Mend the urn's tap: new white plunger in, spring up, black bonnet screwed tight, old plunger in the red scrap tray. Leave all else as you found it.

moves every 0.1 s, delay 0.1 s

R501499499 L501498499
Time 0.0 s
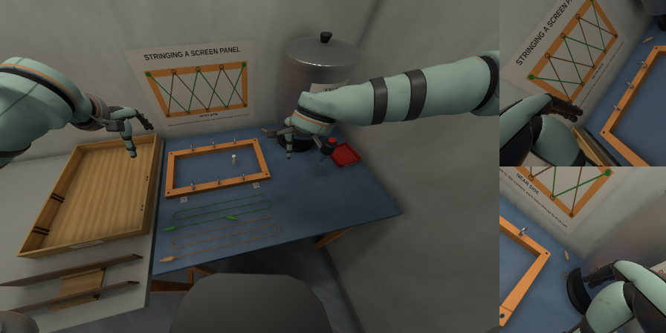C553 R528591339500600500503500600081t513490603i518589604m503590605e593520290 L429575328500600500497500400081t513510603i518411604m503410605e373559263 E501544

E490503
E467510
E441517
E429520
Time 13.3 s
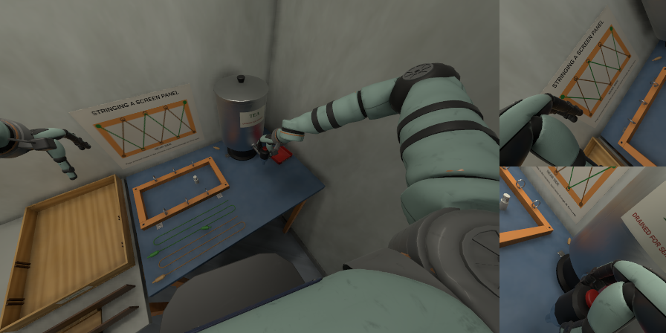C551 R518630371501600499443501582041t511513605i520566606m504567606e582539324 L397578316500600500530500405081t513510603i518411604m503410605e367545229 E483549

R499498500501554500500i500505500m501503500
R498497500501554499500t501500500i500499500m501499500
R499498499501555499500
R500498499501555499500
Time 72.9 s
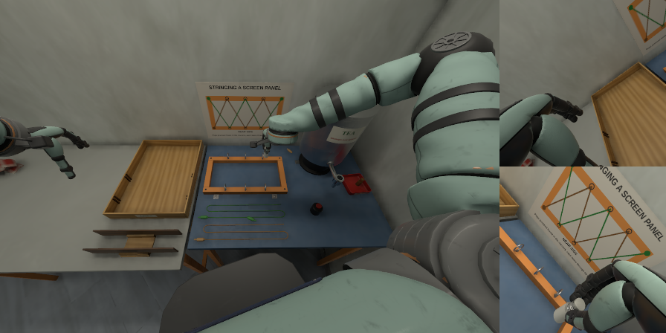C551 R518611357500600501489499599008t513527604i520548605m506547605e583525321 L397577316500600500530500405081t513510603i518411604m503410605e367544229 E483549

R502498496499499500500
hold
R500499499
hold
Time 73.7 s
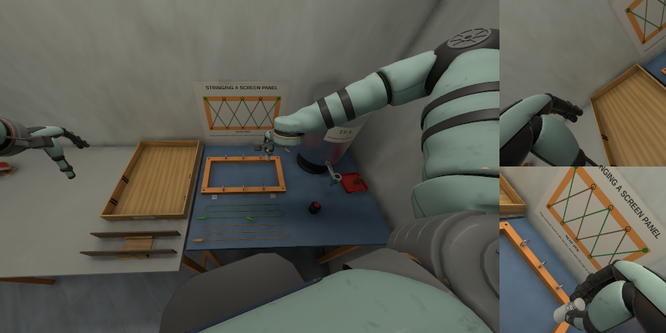C551 R519611355500600500486500599008t513527604i520548605m506547605e586525319 L397577316500600500530500405081t513510603i518411604m503410605e367544231 E483549

B498499444
B499499436
B499499431
B498499428
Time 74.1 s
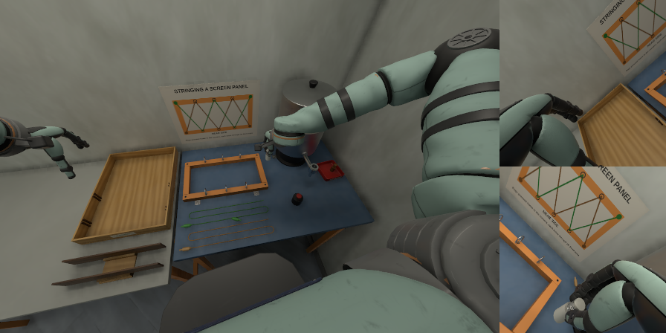C551 R519611355500600500486500599008t513527604i520548605m506547605e586525318 L397577316500600500530500405081t513510603i518411604m503410605e367544233 E483549

B498499430
B498499434
B499499442
B499499452
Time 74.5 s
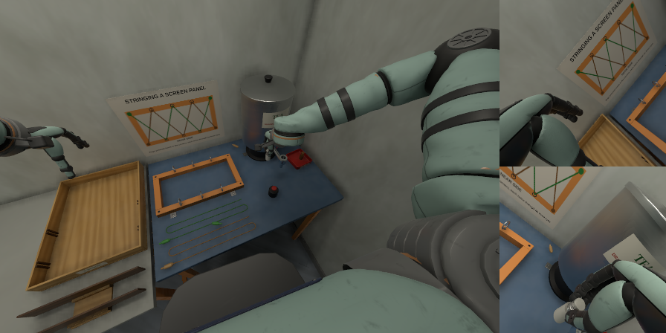C551 R519611355500600500486500599008t513527604i520548605m506547605e585525318 L397577316500600500530500405081t513510603i518411604m503410605e367544231 E483549

B499499463
B499499476
hold
hold
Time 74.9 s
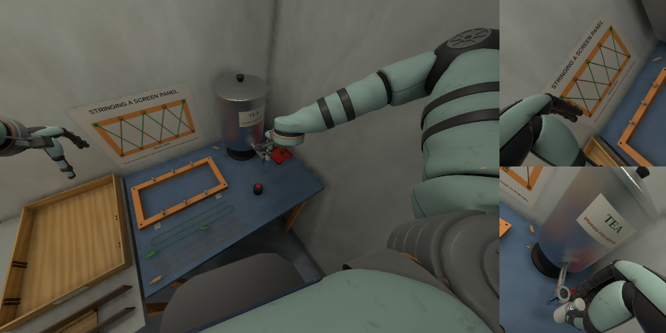C552 R519611355500600500486500599008t513527604i520548605m506547605e583525320 L397577316500600500530500405081t513510603i518411604m503410605e366544229 E483549

hold
hold
hold
hold
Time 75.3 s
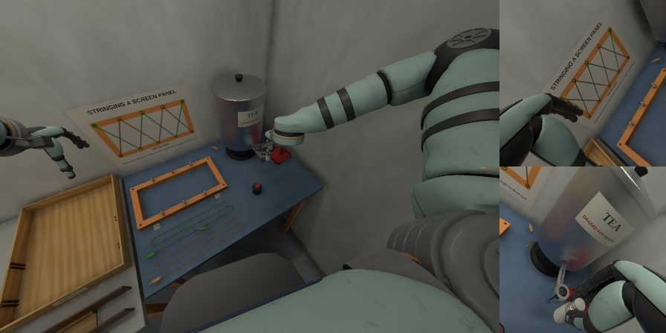C551 R519611355500600500486500599008t513527604i520548605m506547605e584525320 L397577316500600500530500405081t513510603i518411604m503410605e367544229 E483549

hold
R500499505500504500500
R498499511500509500500t501509498m499497499
R497500515500513500500
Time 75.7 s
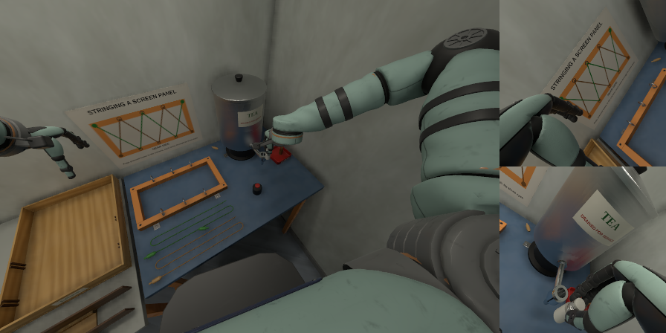C551 R518611357500600500491500600008t513527604i520548605m506547605e582525321 L397577316500600500530500405081t513510603i518411604m503410605e366544229 E483549

R497500518500516500500
R497501519500517500500
R497502518501516500500
R499504514501512500500
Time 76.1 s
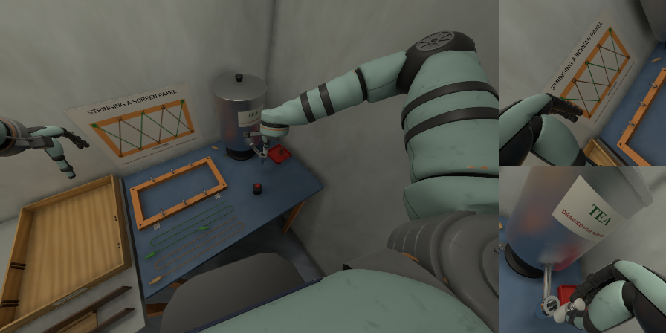C551 R517612366500600500518500598008t513527605i520548605m505547605e573528324 L397577316500600500530500405081t513510603i518411604m503410605e367544229 E483549

R500506509501509500500
R500511505
R500514503500501500500
R501508502
